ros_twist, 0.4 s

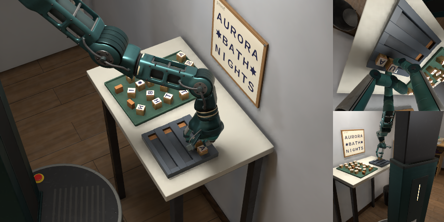R 545 -158 57, -12 25 -96, -38 88 27, 32, tips 0 30 107, 19 11 157, -19 11 157. Base. Camera 391 -1190 1357, 4 67 -74, 100 -8 -2

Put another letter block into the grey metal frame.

twist: {linear: {x: 0.003, y: -0.001, z: -0.006}, angular: {x: 0.00, y: 0.00, z: 0.00}}
gripper: {position: 0.017}
thumb: {thumb_x: 0.000, thumb_y: 0.000, thumb_z: 0.000}
index: {index_x: 0.000, index_y: 0.000, index_z: 0.000}
middle: {middle_x: 0.000, middle_y: 0.000, middle_z: 0.000}
cmd_vel: {linear: {x: 0.000, y: 0.000}, angular: {z: 0.000}}
